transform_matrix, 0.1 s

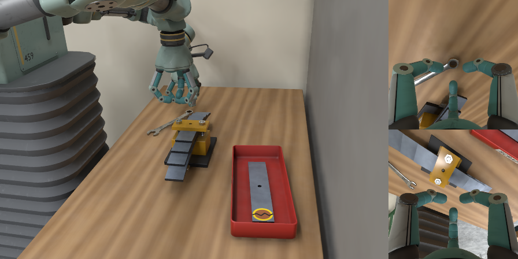R 446 43 1013, 0 0 -100, 0 -100 0, 27, tips 0 -22 132, 19 11 132, -18 11 132. L 396 348 883, 4 8 -100, 43 90 8, 40, tips 0 28 133, 24 -14 132, -24 -14 132. Base. Camera 698 -824 1368, -21 87 -44, 98 21 -4
right matrix: 1.000 0.002 -0.001 0.446 0.002 -1.000 -0.002 0.043 -0.001 0.002 -1.000 1.013; gripper: 0.027; thumb: 0.000 -0.022 0.132; index: 0.019 0.011 0.132; middle: -0.018 0.011 0.132
left matrix: -0.901 0.433 0.037 0.396 0.435 0.897 0.076 0.348 0.000 0.084 -0.996 0.883; gripper: 0.040; thumb: 0.000 0.028 0.133; index: 0.024 -0.014 0.132; middle: -0.024 -0.014 0.132
base: 0.000 0.000 0.000

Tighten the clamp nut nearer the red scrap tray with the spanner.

right index: 0.019 0.010 0.132
left matrix: -0.889 0.456 0.038 0.398 0.458 0.886 0.074 0.347 0.000 0.083 -0.997 0.851; index: 0.025 -0.014 0.133; middle: -0.025 -0.014 0.132
